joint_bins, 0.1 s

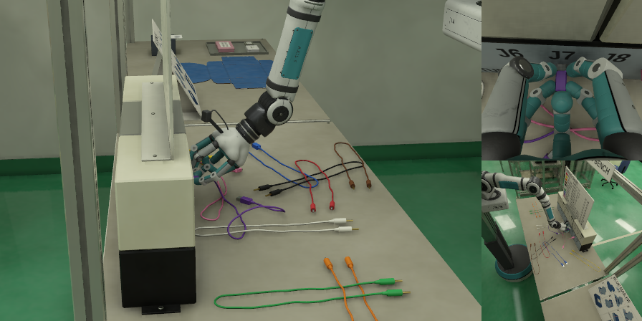R joints 23 82 83 145 36 -24, 711 -188 67, 76 4 -65, -50 -61 -62, 23, tips 0 -25 147, 23 -8 147, 7 10 144, 13 -17 93, -14 -5 145. Torso joints 970. Base. Camera 814 1446 716, -12 -93 -35, -99 13 0

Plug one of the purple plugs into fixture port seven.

129 131 127 131 137 124 12 128 128 128 128 128 128 128 128 128 128 128 128 128 128 128 128 128 128 128
